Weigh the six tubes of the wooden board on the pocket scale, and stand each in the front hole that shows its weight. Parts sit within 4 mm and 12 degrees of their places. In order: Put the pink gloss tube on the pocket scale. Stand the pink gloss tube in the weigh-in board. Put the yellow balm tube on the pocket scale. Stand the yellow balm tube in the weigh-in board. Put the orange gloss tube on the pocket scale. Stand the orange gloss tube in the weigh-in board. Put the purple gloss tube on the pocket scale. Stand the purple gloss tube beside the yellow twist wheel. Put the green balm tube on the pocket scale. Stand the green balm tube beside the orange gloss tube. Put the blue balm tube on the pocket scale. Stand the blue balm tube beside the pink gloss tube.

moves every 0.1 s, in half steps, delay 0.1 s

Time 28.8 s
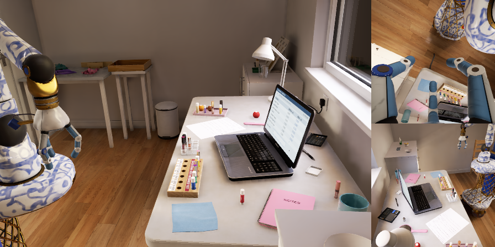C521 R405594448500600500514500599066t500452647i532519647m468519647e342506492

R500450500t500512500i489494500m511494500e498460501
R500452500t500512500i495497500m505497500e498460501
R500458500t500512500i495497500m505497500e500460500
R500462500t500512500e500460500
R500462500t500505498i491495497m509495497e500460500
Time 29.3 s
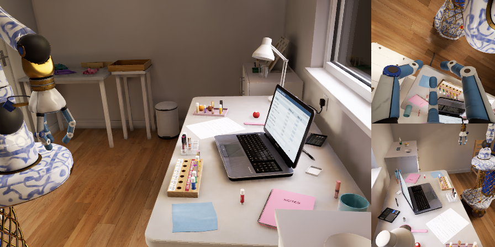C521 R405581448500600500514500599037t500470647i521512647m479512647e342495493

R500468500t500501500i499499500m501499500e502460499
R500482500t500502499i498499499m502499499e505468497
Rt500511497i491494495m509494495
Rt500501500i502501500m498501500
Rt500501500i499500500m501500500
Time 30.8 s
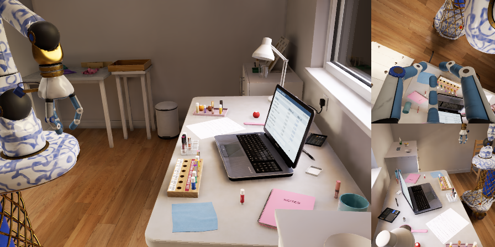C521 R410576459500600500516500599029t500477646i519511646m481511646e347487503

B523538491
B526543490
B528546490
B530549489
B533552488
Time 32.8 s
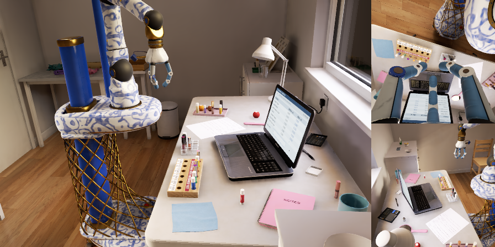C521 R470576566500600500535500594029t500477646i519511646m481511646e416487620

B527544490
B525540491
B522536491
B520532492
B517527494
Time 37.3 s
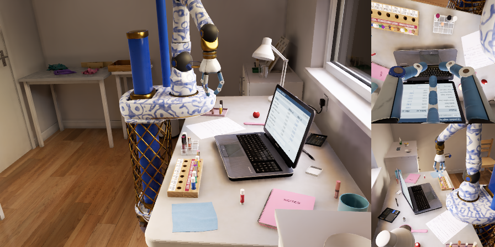C521 R520594581500600501548499588029t500477646i519511646m481511646e495487647

R441564439498510500500
R441562441498510502500
R441562441498508502500
R441564441498508500500
R447566445498510500500
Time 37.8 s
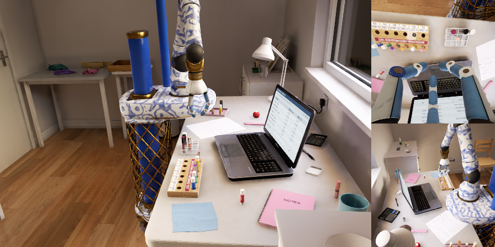C521 R504612565500600501555499583029t500477646i519511646m481511646e502493627

R455568455496510500500
R473562471496506500500
R490548488498504500500
R498526498
hold
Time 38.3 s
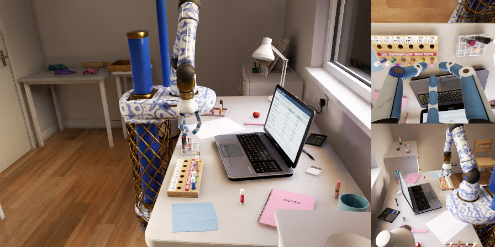C521 R496628557500600501561499579029t500477646i519511646m481511646e503502609

hold
hold
hold
hold
R510516496
R520534494
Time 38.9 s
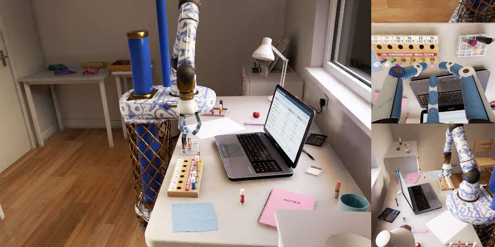C521 R496628557500600500561500579029t500477646i519511646m481511646e503502608

R530552491
R536564489
R532570491
R522568494
R510554498
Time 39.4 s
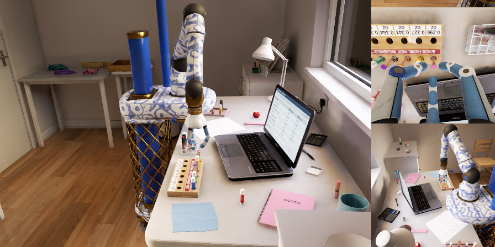C521 R504645554500600501561500580029t500477646i519511646m481511646e507512598

R502538500
R500518500
R500504500
R500500500
Rt500502500i498499500m502499500
Rt500504500i496498500m504498500
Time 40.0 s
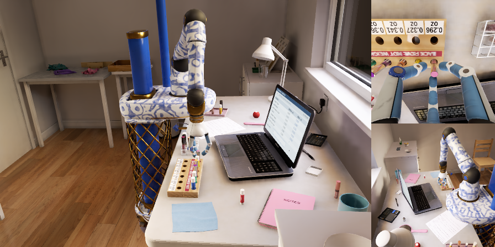C521 R505652554500600500561500579029t500477646i519511646m481511646e508517593

Rt500504500
Rt500504500i496498500m504498500
Rt500504500i496498500m504498500
Rt500504500i496498500m504498500
Rt500504500i496498500m504498500
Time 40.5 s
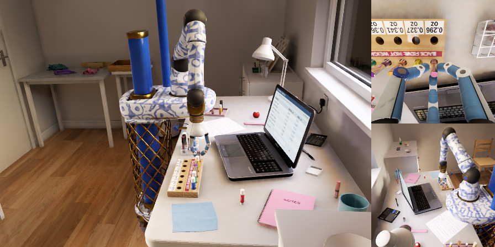C521 R505652554500600500561500579017t500483646i514508647m486508647e508517593

Rt500504500i496497500m504497500
Rt500504500i499500500m501500500
Rt500501500i499499499m501499499
Rt500504498i492496496m508496496
Rt500508495i486492492m514492492
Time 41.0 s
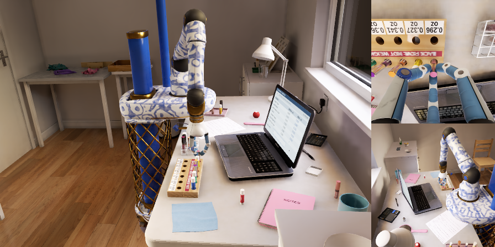C521 R505652554500600500561500579013t500487647i513507647m487507647e508517593

R500496500t500512493i482490489m518490489
R500480500m517491490
R500458502
R502432504
R508416510
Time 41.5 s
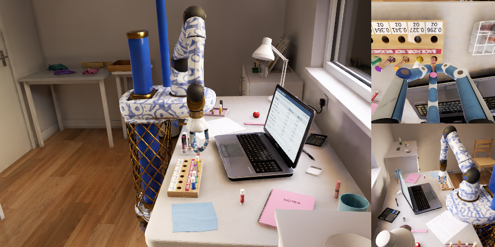C521 R505645554500600500561500579009t500488646i512506646m489506646e508514596

R525422530
R545436555
R559460569
R565482579e531474561
R568494581e533480555
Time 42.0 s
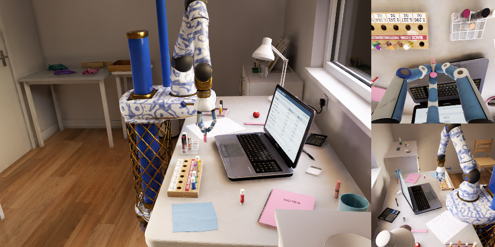C521 R516629567500600499561500579009t500488646i512506646m489506646e510501614

R570498583
R566500583
R568500583
R568500581
R568500581
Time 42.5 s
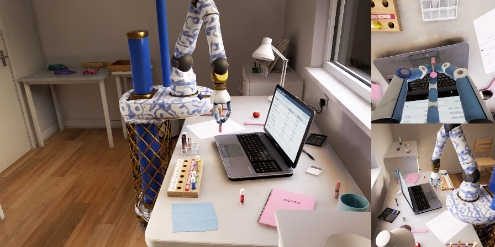C521 R533628588500600499561501579009t500488646i512506646m489506646e517496628

R566500581
R566500581
R568500581i483492490
R568500581
R568500581
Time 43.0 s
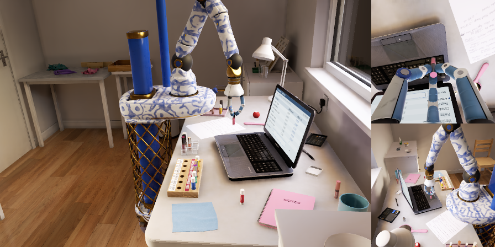C521 R553629613499600500561501579009t500488646i512506646m489506646e524495640

R568500581
R568502581
R568502581e531512547
R571504579
R573504579500500498500
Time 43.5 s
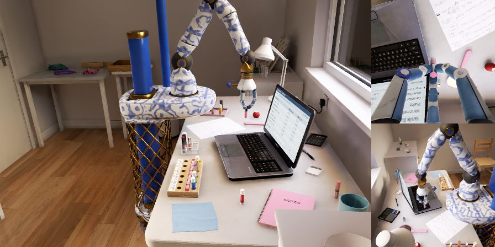C521 R572629636499600500561501579009t500488646i512506646m489506646e532497653

R573504577
R573506573
R583506564
R591508550
R597510530
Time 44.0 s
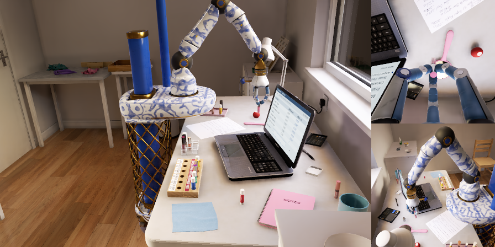C521 R594631655499600499561501579009t500488645i512506646m489506646e542504664

R602510510
R604510488
R603510472
R601510462e554568483
R599510454
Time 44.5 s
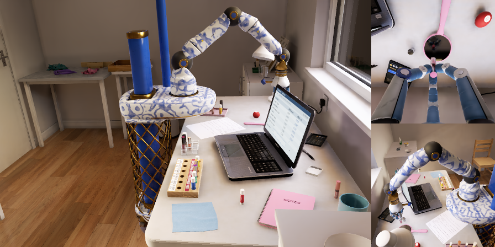C521 R622634655499600500561501579009t500488646i512506646m489506646e557519665

R589510440
R575510423
R552508407i482493490
R530508399
R516510398
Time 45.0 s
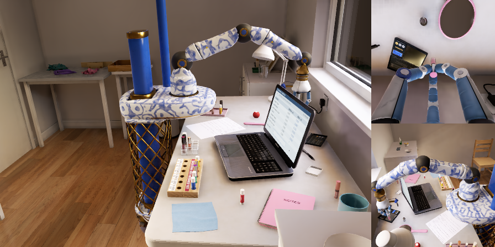C521 R642636636499600500560500580009t500488645i511507646m489506646e569539654

R508516410
R503522440
R501524470
R500516488
hold
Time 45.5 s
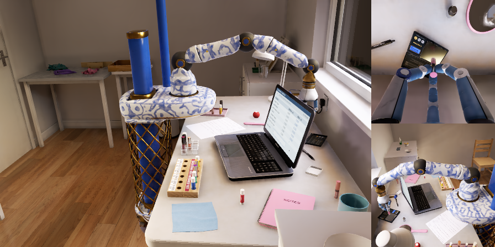C521 R643642619500600501560500580009t500488645i511507646m489506646e571549643

hold
hold
R500510500
R500522500
R500528500
R500526500
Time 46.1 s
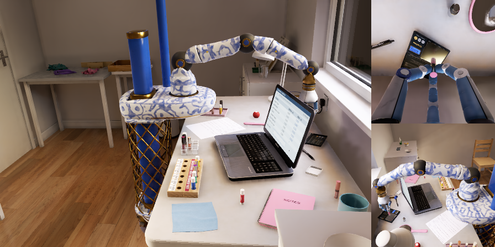C521 R643644619500600500561500580009t500488645i511507646m489506646e571551642

R500522500
R500516500t500508496i486494493m513494493
Rt500503499i495498498m505498498
R500502498t500499500i501500500m499500500
Rt500499500i501501500m499500500
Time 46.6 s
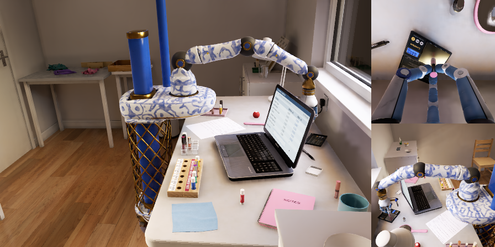C521 R643649619500600500561500580010t500488646i512507647m489507646e572554642

R500500500t500498500i501501500m499501500
Rt500498500i502501500m498501500
Rt500494500i505503500m495503500
Rt500492500i507504499m493504499
Ri506503500m494504500
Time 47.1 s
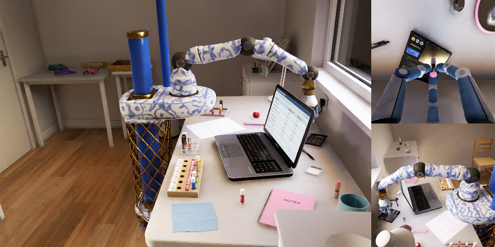C521 R643650619500600500561500580017t500484646i515508647m486508647e572554642

Rt500496500
hold
hold
Rt500499501
hold
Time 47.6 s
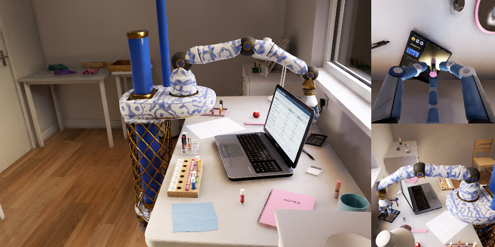C521 R643650619500600500561500580030t500477646i520511647m480512647e572554642

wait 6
Rt500506500i495498500m504497500
hold
Rt500506500i495498500m505497500
Rt500506500i495497500m505497500
Rt500506500i495497500m505498500
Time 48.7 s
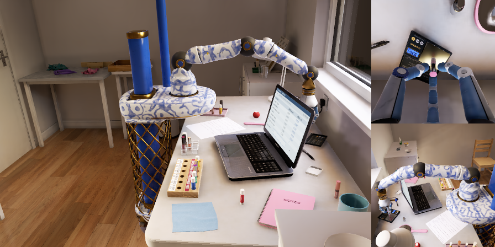C521 R643650619500600500561500580021t500482647i516510647m483509647e572554642

Rt500506500i495497500m505497500
Rt500506500i495497500m505497500
Rt500503498i497498498m503498498
Rt500507496i490494494m509495494
Rt500512493i484491490m515491490
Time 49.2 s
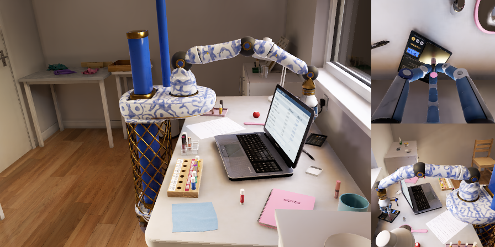C521 R643649619500600500561500580012t500488648i512507648m487507648e572554642

R500488500t500513493i483490489m517491490
R498470502
R498454516
R497446542
R495452570
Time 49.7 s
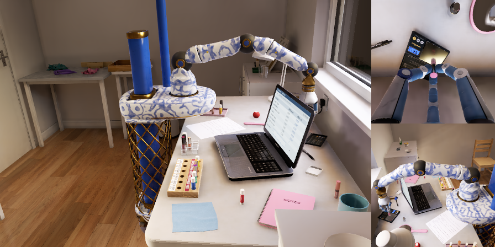C521 R643644620500600500561499580009t500489646i511507646m488507646e571549643

R492470592
R480484598e487458566
R460490593
R438490581
R421488565
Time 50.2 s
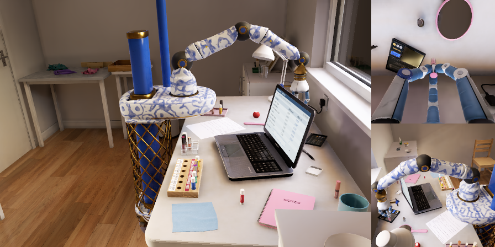C521 R638636644501600500561500579009t500489646i511507646m488507646e567535658

R409488550
R401488538
R399488528
R398488518
R398490504
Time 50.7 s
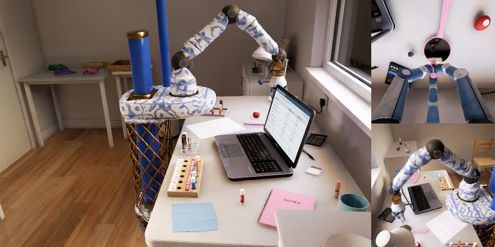C521 R613633657501600500561499579009t500489646i511507646m488507646e553515666

R398490484
R405490462
R413492444
R421494431
R427494423e471478465
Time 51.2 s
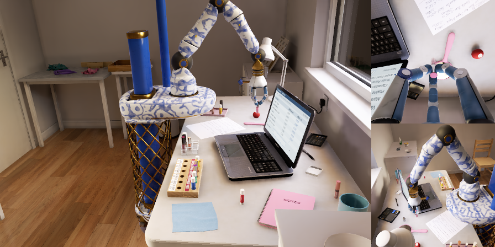C521 R586630651501600500561499579009t500489646i511507646m488507646e539502661

R429494421
R432496419
R434496419
R434496419
R434498419
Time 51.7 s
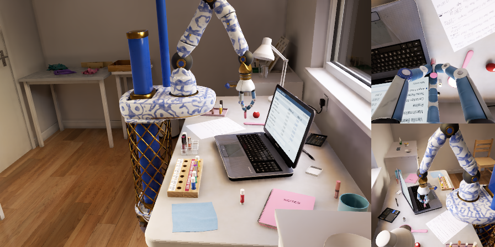C521 R567629629501600500561499579009t500489646i511506646m489507646e530496650

R436498417
R436500417
R436500417500500502500
R436500415
R436500415
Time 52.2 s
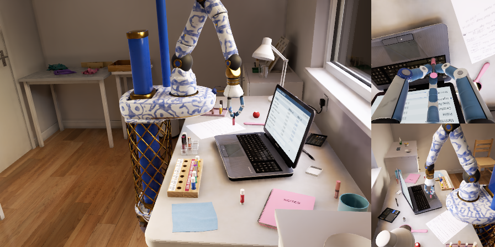C521 R549629606501600501561499579009t500489646i511506646m489507646e523495637

R436500417
R438498417
R436498417e487512460
R436500417
R438500417
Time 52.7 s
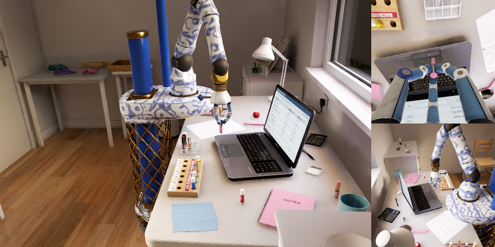C521 R531629583500600501561499580009t500489646i511506646m489507646e517497624

R436500415i483492490m515491491
R436500417
R438500417
R438498417
R436498417
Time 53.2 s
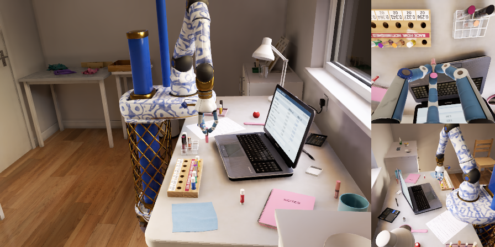C521 R514629559501600501561499580009t500489646i511507646m488507646e511503611

R436500417
R438502417
R440508417498500502500
R440520419e481552448
R449538433
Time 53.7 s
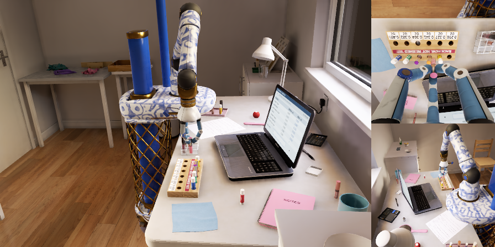C521 R496629536500600501561499580009t500489646i511507646m488506646e503512596

R465558453
R480562474
R494550490
R502530500
R502512502
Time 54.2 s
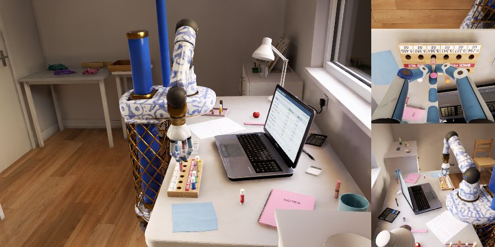C521 R487643525500600501560500580009t500489646i511507646m488506646e499526585

Ri483491490m516492491
hold
hold
R500504500
R500508502
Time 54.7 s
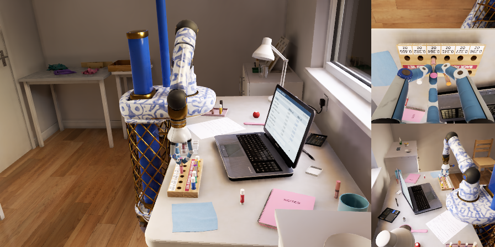C521 R487645525500600500561500580009t500489646i511507646m488507646e499527585

R502512502
R502514500
R500514500
R500512500
R500508500
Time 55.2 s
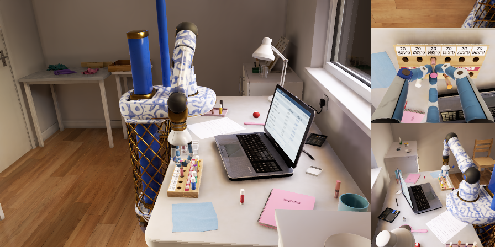C521 R488648525500600500561500580009t500489646i511507646m488507646e499529583

hold
hold
hold
R500508500
R500516500
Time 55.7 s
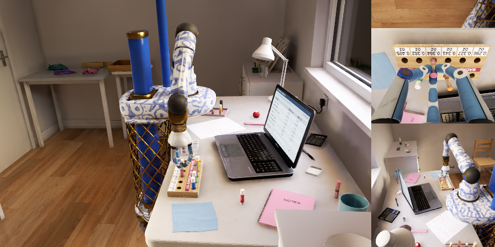C521 R487649525500600500561500580009t500489646i511507646m488507646e499530583

R500514500
R500510500t500509495i487493492m512494493
Rt500503499i495497498m504498498
Rt500499500i501500500m499500500
Rt500499500i501501500m499501500
